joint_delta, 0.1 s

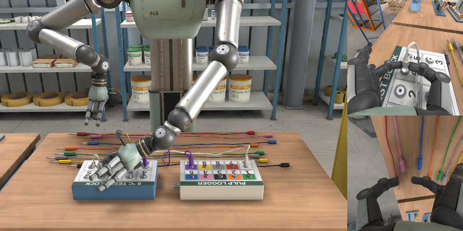R joints -8 68 -41 140 -77 -60 141, 192 -309 94, 10 -11 -99, 100 1 10, 24, tips 0 -22 129, 23 102 129, 0 20 130, -23 102 129. L joints 54 0 -102 41 -2 26 145, 593 -214 83, 18 -90 -40, -98 -18 -3, 8, tips 0 14 128, 23 -78 145, 0 -11 131, -23 -78 145. Torso joints 881. Base. Camera 1563 66 671, -92 -3 -38, -3 100 -2

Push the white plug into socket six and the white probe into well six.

R503500500501494503505500t500499500i500500500m500500500r500500500 L500502500504494493499492t500500501i500500500m500501500r500500500 T499 B500500500
